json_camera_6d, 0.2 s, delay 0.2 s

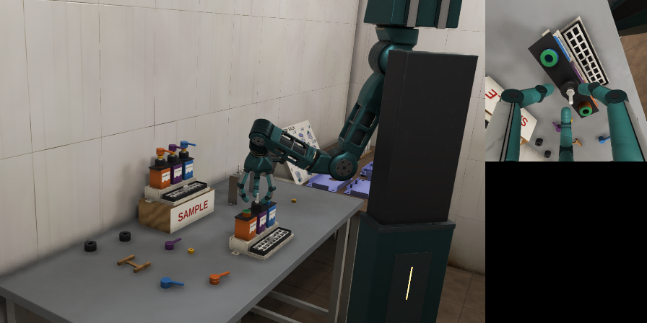R 41 114 1597, -8 95 28, -5 28 -96, 46, tips 0 -32 152, 27 15 153, -27 16 153. Base. Camera 702, 6 -96 -28
{"arm": {"position": [0.041, 0.114, 1.597], "rotation": [0.995, 0.096, -0.028, -0.054, 0.281, -0.958], "gripper": 0.046, "thumb": [0.000, -0.032, 0.152], "index": [0.027, 0.015, 0.153], "middle": [-0.027, 0.016, 0.153]}, "base": [0.000, 0.000, 0.000]}

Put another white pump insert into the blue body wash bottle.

{"arm": {"position": [0.074, 0.065, 1.663], "rotation": [0.987, 0.126, -0.097, -0.129, 0.284, -0.950], "gripper": 0.023, "thumb": [0.000, -0.022, 0.152], "index": [0.018, 0.010, 0.152], "middle": [-0.018, 0.010, 0.152]}, "base": [0.000, 0.000, 0.000]}
